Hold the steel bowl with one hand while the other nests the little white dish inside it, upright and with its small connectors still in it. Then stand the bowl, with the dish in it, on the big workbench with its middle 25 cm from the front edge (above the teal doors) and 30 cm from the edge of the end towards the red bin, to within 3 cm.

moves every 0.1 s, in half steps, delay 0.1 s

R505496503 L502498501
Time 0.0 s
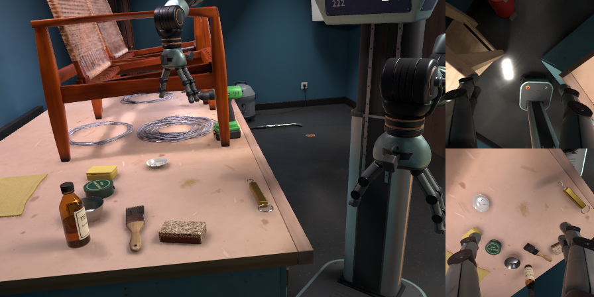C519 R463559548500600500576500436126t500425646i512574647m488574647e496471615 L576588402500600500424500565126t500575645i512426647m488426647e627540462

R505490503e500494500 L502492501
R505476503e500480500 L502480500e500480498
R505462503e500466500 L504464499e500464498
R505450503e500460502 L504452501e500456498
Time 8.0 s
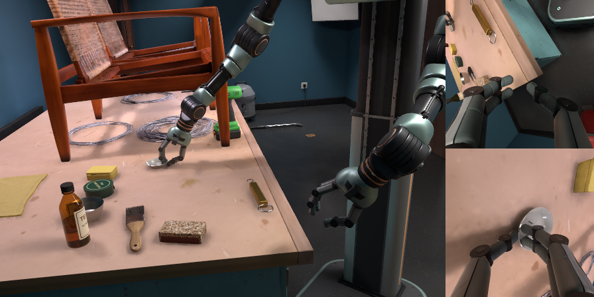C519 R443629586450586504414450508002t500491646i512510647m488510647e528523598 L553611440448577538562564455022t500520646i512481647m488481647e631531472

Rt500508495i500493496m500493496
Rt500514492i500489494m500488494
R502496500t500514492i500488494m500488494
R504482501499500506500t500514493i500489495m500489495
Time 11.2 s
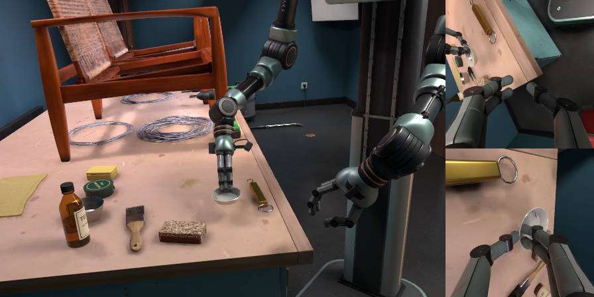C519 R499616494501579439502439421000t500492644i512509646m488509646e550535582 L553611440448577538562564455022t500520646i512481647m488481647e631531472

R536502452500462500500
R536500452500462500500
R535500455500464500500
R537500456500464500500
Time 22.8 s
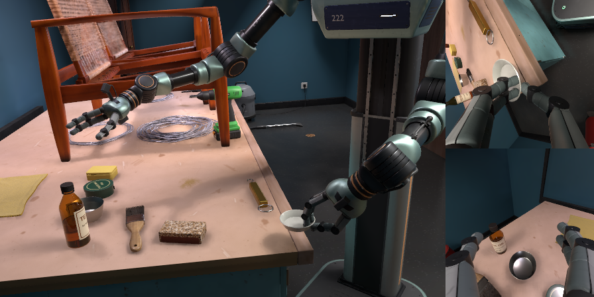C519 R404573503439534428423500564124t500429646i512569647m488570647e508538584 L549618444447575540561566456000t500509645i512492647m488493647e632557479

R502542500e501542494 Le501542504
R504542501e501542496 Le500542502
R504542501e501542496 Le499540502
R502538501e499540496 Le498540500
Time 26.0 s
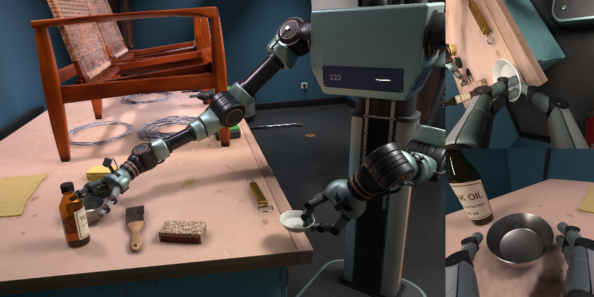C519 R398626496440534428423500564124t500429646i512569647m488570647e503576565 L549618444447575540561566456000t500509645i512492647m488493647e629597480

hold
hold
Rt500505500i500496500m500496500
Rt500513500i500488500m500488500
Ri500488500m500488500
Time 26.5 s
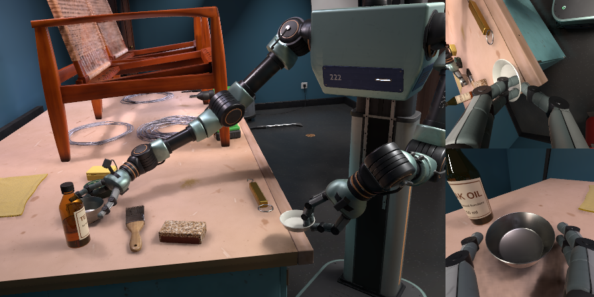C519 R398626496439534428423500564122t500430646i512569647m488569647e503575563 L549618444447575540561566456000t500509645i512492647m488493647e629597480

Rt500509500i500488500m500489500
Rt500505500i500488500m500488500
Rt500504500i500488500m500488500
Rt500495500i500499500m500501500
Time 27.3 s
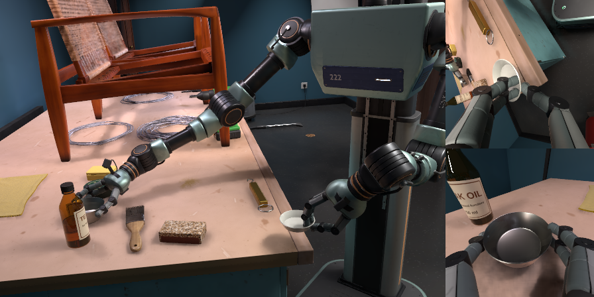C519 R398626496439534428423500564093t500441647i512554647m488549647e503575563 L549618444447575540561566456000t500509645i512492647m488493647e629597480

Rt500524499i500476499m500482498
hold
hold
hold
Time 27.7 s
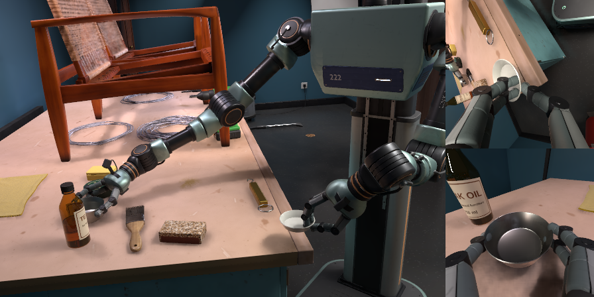C519 R398627496439534428423500564090t500443646i512554647m488548647e503575563 L549618444447575540561566456000t500509645i512492647m488493647e629597480

hold
hold
hold
R504494501
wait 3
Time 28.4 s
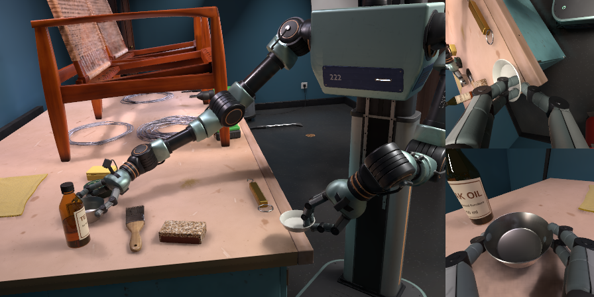C519 R398626496439534428423500564090t500443646i512554647m488548647e503576564 L549618444447575540561566456000t500509645i512492647m488493647e629597480

R502492500 L502494500
R502480500e499484496 L502484500e500486498
R504466501e499468496 L504468501e501470498
R505452503e500460500 L504454501e500458498
R504442501e501460506 L504446501e497456497
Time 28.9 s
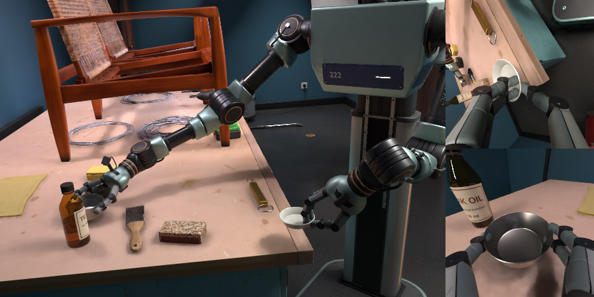C519 R398623496439534428423500564090t500443646i512554647m488548647e503573564 L549615444447575540561566456000t500509645i512492647m488493647e629594479

R504444501e501462506 L502448501e497458495
R504454501e500462500 L502456500e499460496
R504458501e499458496 L502458500e499458496
R504458499e499458496 L502460500e500460498
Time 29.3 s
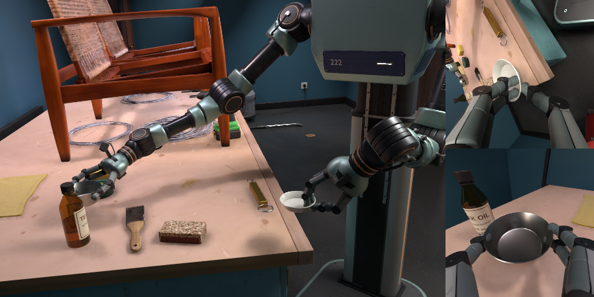C519 R398612496439534428424500564090t500443646i512554647m488548647e503564565 L549604444447575540561566456000t500509645i512492647m488493647e628585479

R504456499e499458494 L502460501e500460498
R504456501e499458496 L502460501e500460498
R504456501e499458496 L502458501e501460498
R504462501e498456492 L504464499e501460498
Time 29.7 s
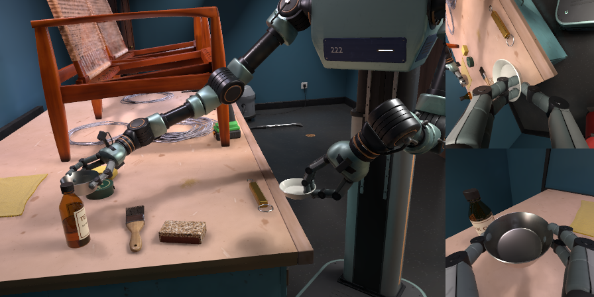C519 R398604496439534428423500564090t500443646i512554647m488548647e503555565 L549596444447575540561566456000t500509645i512492647m488493647e628576479

R504474501e496458484 L504476499e504466499
hold
hold
hold
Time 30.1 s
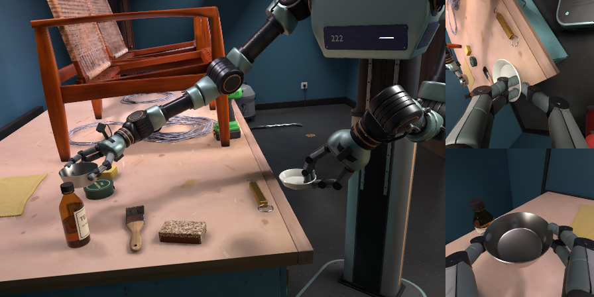C519 R398599496439534428423500564090t500443646i512554647m488548647e503548564 L549591444447575540561566456000t500509645i512492647m488493647e629570479

hold
L502496501
R510496500500498500500 L504500499
R527500494500490500500 L506510492497502497500
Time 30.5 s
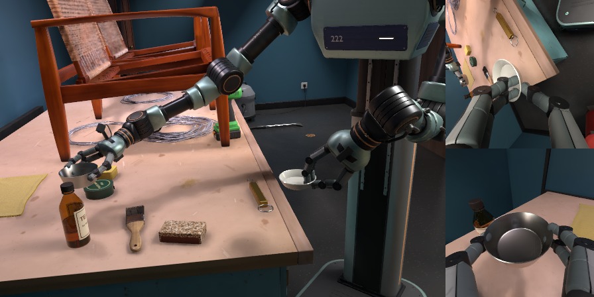C519 R398599496439534428423500564090t500443646i512554647m488548647e503548564 L549591444447575540561566456000t500509645i512492647m488493647e629570480

R550502484500480500500 L508520484492504492500
R573506477500470500500 L511530477489504488500
R590508473500464500500 L512536473489506486500
R600510470500462500500 L511540469486506485500
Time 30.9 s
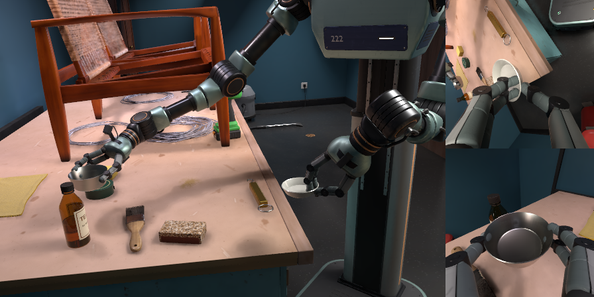C519 R407600492450534421416500554090t500443646i512554647m488548647e506552568 L550595441452579537563561452000t500509645i512492647m488493647e628569478

R604510469502462500500 L512536471489506486500
R604508469502462500500 L510526479491504490500
R602506470502462500500 L507516488492502494500
R602506470504462499500 L505506495
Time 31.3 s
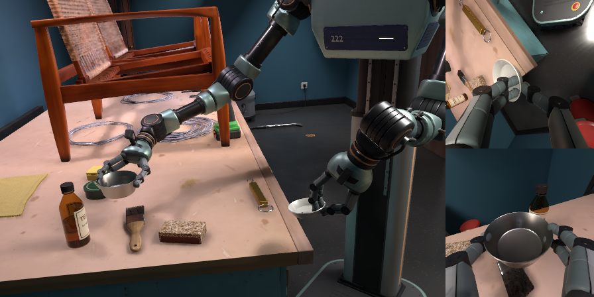C519 R429603485473536410404499528090t500443646i512554647m488548647e512557573 L552604435462586533566550445000t500509645i512492647m488493647e626568475

R602508472504464499500
R600506472504464499500
R600506470504464501500
R602506470504466501500 L502498500500500500500
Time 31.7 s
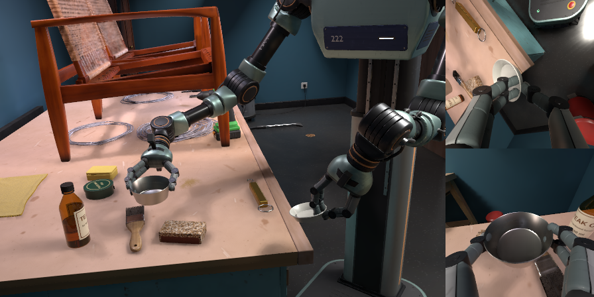C519 R452606478499539408400500501090t500443646i512554647m488548647e517560574 L552605434463588531567548443000t500509645i512492647m488493647e626568475

R602508472504466501500
R604508471504464501500
R600508472504466501500
R602510472507466503500
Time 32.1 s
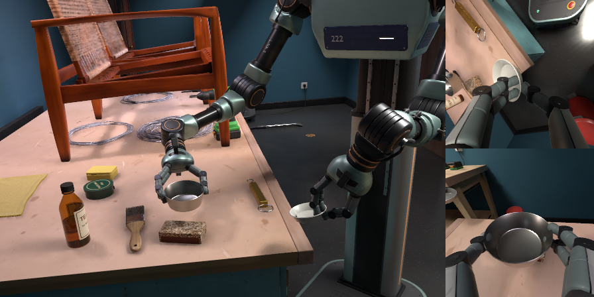C519 R474608472522542412403499476090t500443646i512554647m488548647e522564571 L552605434463588531567548443000t500509645i512492647m488493647e625568475

R602512472507466503500
R600514472507468503500
R602516472507468504500
R602518472507468504500
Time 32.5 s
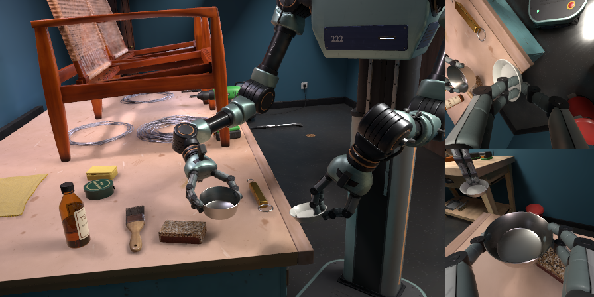C519 R496611466542546422412499453090t500443646i512554647m488548647e529567564 L552605434463588531567548443000t500509645i512492647m488493647e625568475

R602518470507466504500
R599516466508466506500
R594514463508470506500
R589512460507476504500
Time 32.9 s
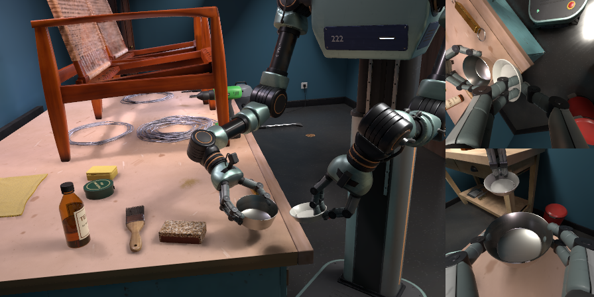C519 R518616459557552437426499432090t500443646i512554647m488548647e538569553 L552605434463588531567548443000t500509645i512492647m488493647e625568475

R580508455505484503500
R567504453
R556502458500498502500
R544500467
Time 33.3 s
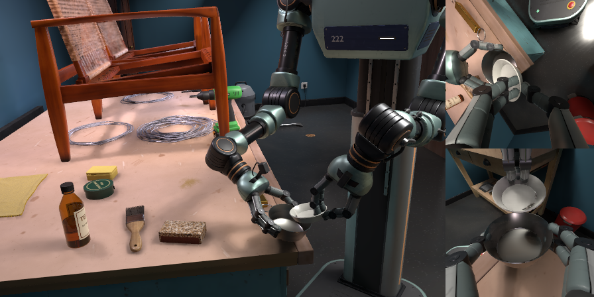C519 R535619449563556446435500424090t500443646i512554647m488548647e546568542 L552605434463588531567548443000t500509645i512492647m488493647e625568475

R530500479
R514500490
R506498499
hold
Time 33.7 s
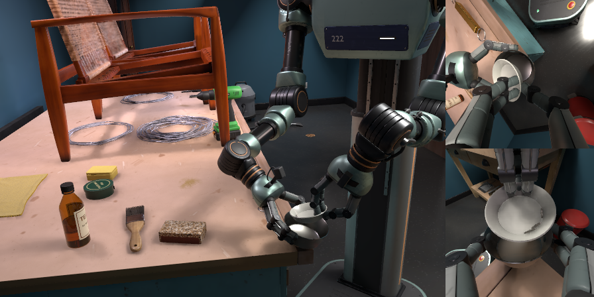C519 R542619443563556447436500424090t500443646i512554647m488548647e550567538 L552605434463588531567548443000t500509645i512492647m488493647e625568475

hold
hold
hold
hold
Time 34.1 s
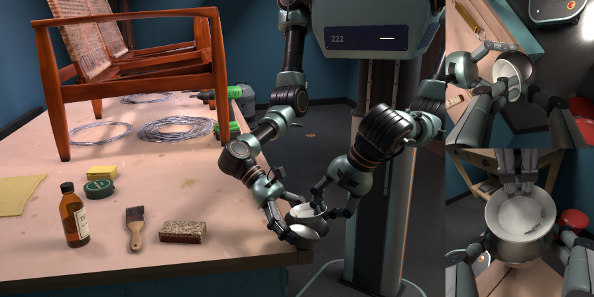C519 R542619443563556446435500424090t500443646i512554647m488548647e551567538 L552605434463588531567548443000t500509645i512492647m488493647e625568475

R499500502
hold
hold
hold
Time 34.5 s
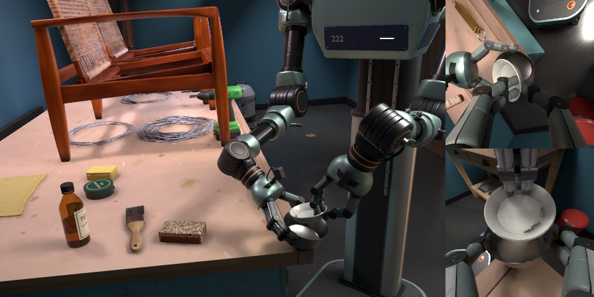C519 R542620443563556446435500424090t500443646i512554647m488548647e550567538 L552605434463588531567548443000t500509645i512492647m488493647e626568475

L502514510499500502500
L501530514497500503500
L497540515
L495538512499500502500
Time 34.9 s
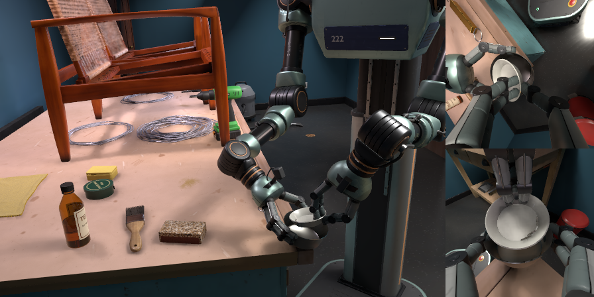C519 R542619443563556446435500424090t500443646i512554647m488548647e550567538 L552609436462588530566548443000t500509645i512492647m488493647e626569477

L496532507
L497522505
hold
L501500504
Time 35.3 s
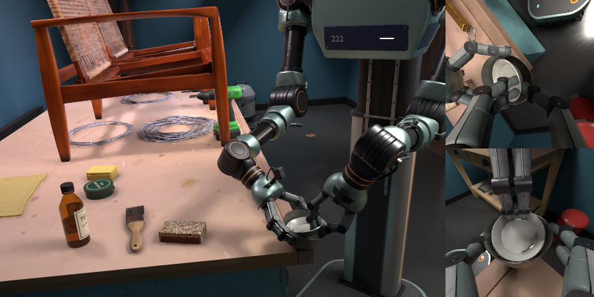C519 R542620443563556446435500424090t500443646i512554647m488548647e550567538 L551616437462587530566549443000t500509645i512492647m488493647e627569479

L500498502
hold
Lt500489495i500511495m500508497
Lt500496499i500504499m500503499
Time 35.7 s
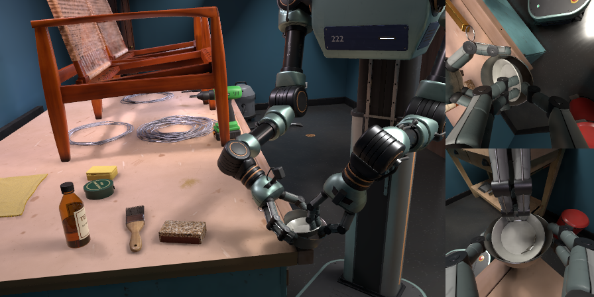C519 R542619444563556446435500424090t500443646i512554647m488548647e550567538 L551616437462587530566548443000t500509645i512492647m488493647e627569479

Lt500501500i500499500m500499500
L502496501t500502500i500498500m500498500
Lt500503499i500497499m500497499
Lt500504499i500496499m500496499
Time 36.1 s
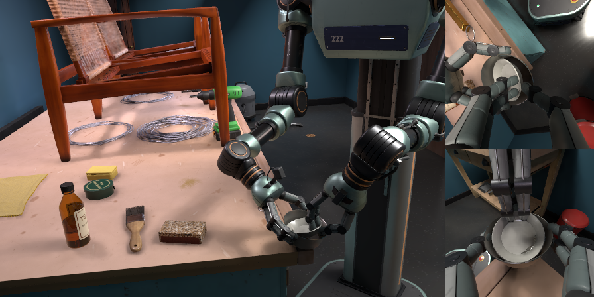C519 R542620443563556446435500424090t500443646i512554647m488548647e550567538 L551616437462587530566548443003t500511646i512490647m488491647e627569479

Lt500510500i500491500m500491500
Lt500511500i500493500
Lt500510500
Lt500508501
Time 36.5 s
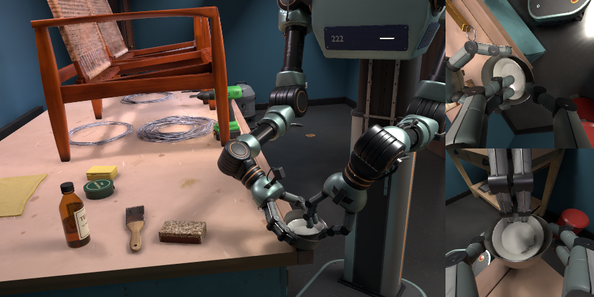C519 R542620444563556447435500424090t500443646i512553647m488548647e550567538 L551616437461587530566549443018t500518644i512483647m488483647e627569479

Lt500507502
L502498501
hold
L502496501
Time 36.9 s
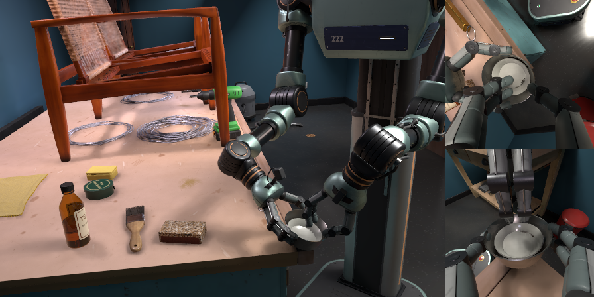C519 R542620443563556447435500424090t500443646i512553647m488548647e550567538 L551615437462587530566549443023t500522645i512482647m488481647e627569479

L502490501t500502501
L506478499t500500501
L513464493t500498500
L521456485t500495500
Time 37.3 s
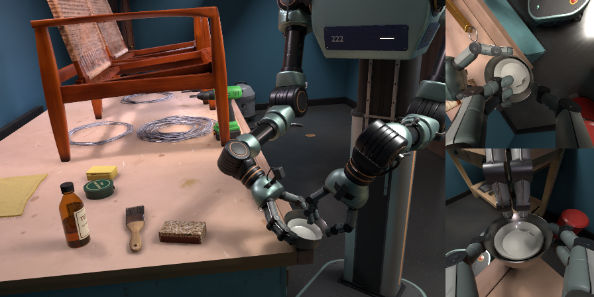C519 R542619443563556446435500424090t500443646i512553647m488548647e550567538 L552613436462587530566548443026t500525646i512482647m488481647e627569479

L528452479t500495499
L530460479
L526470481
L516484490
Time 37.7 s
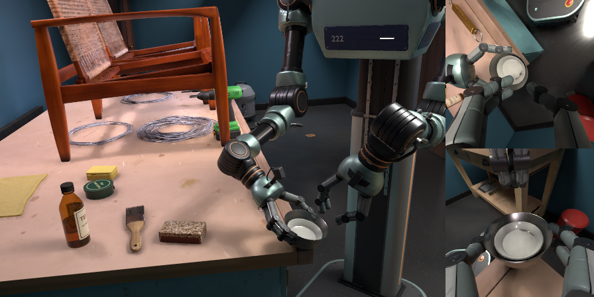C519 R542619443563556446435500424090t500443646i512553647m488548647e550567538 L558604432461587529566548443021t500520646i512482647m488481647e630569475

hold
hold
hold
hold
R485494514497500495500
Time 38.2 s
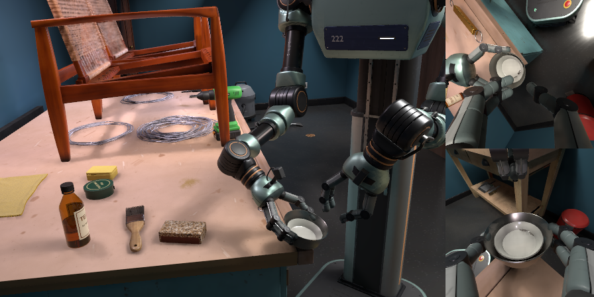C519 R542620444563556446435500424090t500443646i512553647m488548647e550567538 L559603431462587530566549443021t500520645i512482647m488481647e632569473

R466492531491500488500
R444490550488502482500
R427488564487504480500
R419490577490508486500
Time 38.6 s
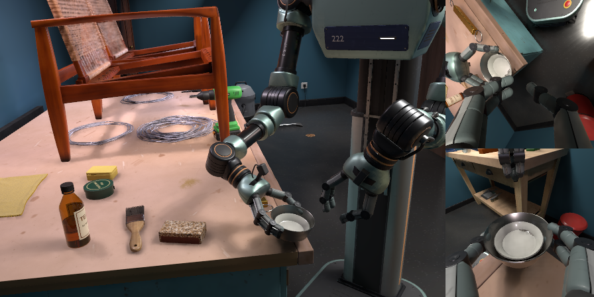C519 R533618451567546442435501424090t500443646i512553647m488548647e544568542 L559603431462587530566549443021t500520645i512482647m488481647e632569473

R422494580494512493500
R427498583497514497500
R429498582498514499500
R429498581498514499500
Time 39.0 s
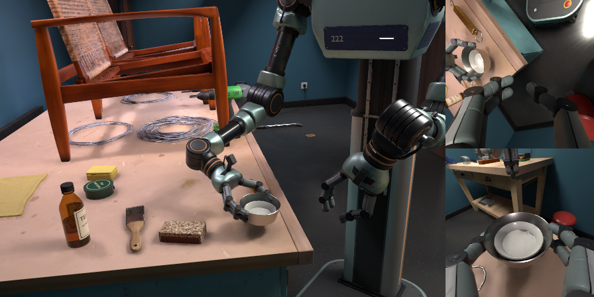C519 R516617468564540435428502430090t500443646i512553647m488548647e534569557 L559603431462587530566549443021t500520645i512482647m488481647e632569473

R429500582498514499500
R429500584497516497500
R430500586495516497500
R430500588495518497500
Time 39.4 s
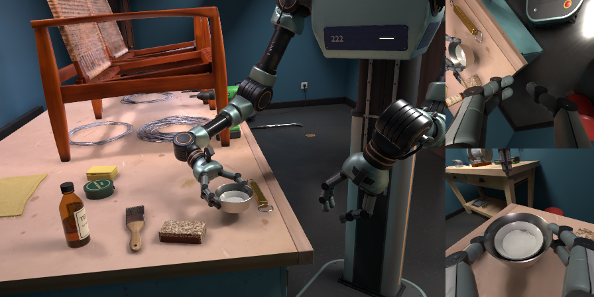C519 R500617486557538427421502439090t500443646i512553647m488548647e527567572 L558603431462587530566549443021t500520645i512482647m488481647e632569473

R436500585495518495500
R436504585493520496500
R441510582493522496500
R458526559493518497500
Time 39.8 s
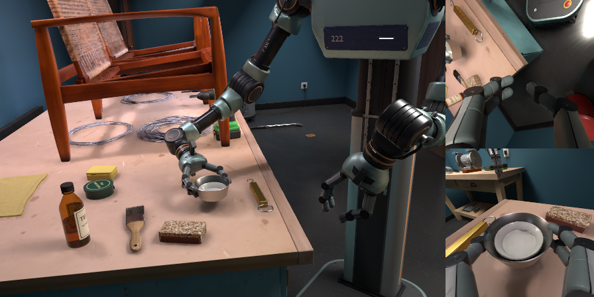C519 R485618505547533418413502451090t500443646i512553647m488548647e521562584 L558603431462587530566548443021t500520645i512482647m488481647e632569473

R477540534496512499500
R493538512
R500526502500502500500
R504512499
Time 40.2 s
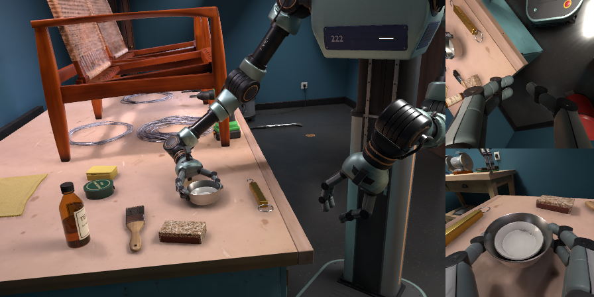C519 R480626512541530414409501458090t500443646i512553647m488548647e517560581 L558603431462587530566548443021t500520645i512482647m488481647e631569473

hold
hold
hold
Rt500517500i500483500m500487500
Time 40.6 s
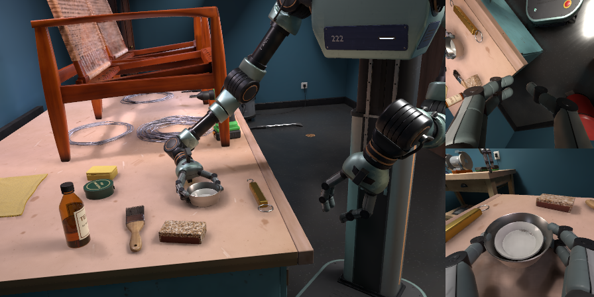C519 R480627512540530413409501458090t500443646i512553646m488548647e516560579 L559603431462587530566548443021t500520645i512482647m488481647e632569473

Rt500506500i500494500m500496500
Rt500499500i500501500m500501500
Rt500498500i500502500m500502500
Rt500497500i500503500m500503500
Rt500496500i500504500m500504500
Rt500491500i500511500m500515500
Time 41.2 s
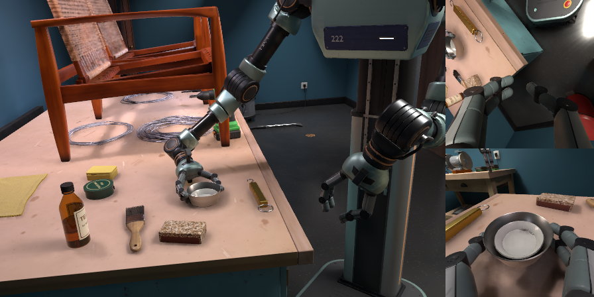C519 R480627512540530414409501458095t500440645i512556646m488550647e516560579 L558603431462587530566548443021t500520645i512482647m488481647e631569473

Rt500490500i500512500m500518500
hold
Rt500497500
hold
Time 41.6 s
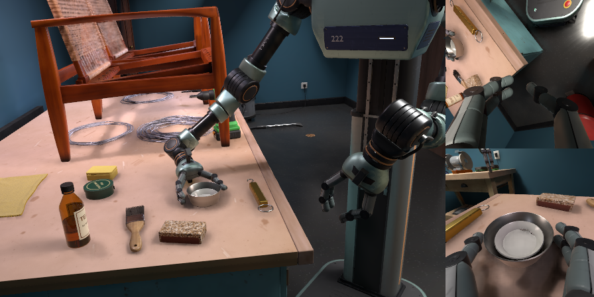C519 R480627512541530414409501458120t500430645i512568646m488567647e516560579 L558603431462587530566548443021t500520645i512482647m488481647e631569473

hold
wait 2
R502496501
R498486509
R494472518
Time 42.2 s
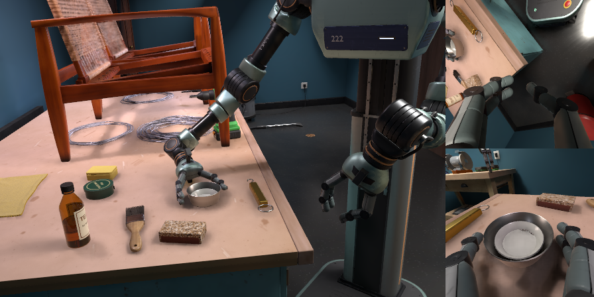C519 R480627512541530414409501458122t500429645i512569646m488569647e516560579 L558603431462587530566548443021t500520645i512482647m488481647e631569473

R489454525
R488440529
R490430529
R491428525
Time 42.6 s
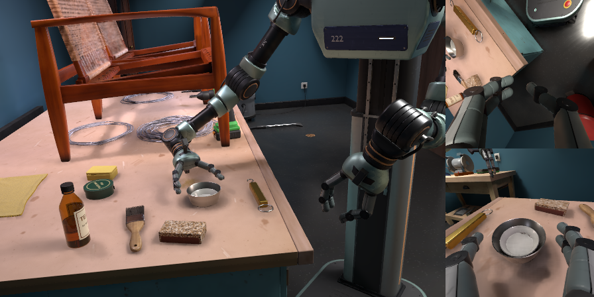C519 R478618516540530414409501458122t500429645i512569646m488569647e518558589 L558603431462587530566548443021t500520645i512482647m488481647e632569473

R496442517
R498460511 L502498500
R501480506
hold
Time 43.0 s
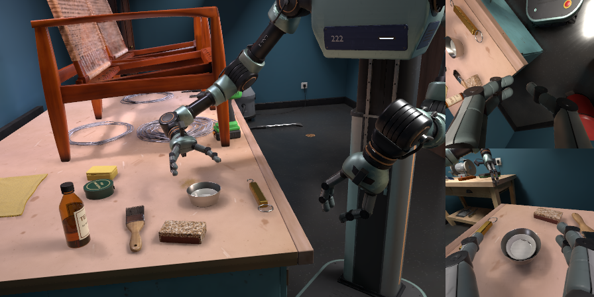C519 R476607521541530414409501458122t500429645i512569646m488569647e517553601 L558603431462587530566548443021t500520645i512482647m488481647e631569473

hold
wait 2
R504498499
hold
hold
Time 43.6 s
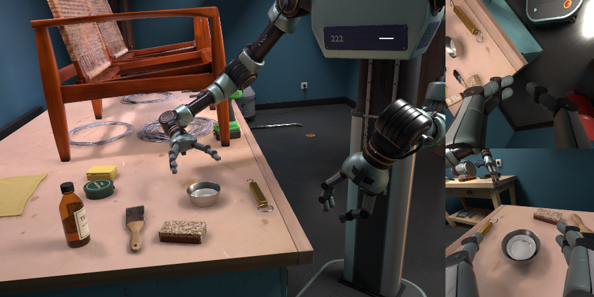C519 R476606521541530414409501458122t500429645i512569646m488569647e517553601 L558603431462587530566548443021t500520645i512482647m488481647e631569473

hold
hold
hold
hold
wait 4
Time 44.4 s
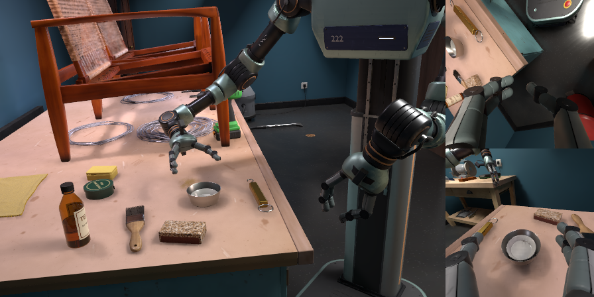C519 R476606521541530414409501458122t500429645i512569646m488569647e517553601 L558603431462587530566548443021t500520645i512482647m488481647e631569473

hold
hold
hold
hold
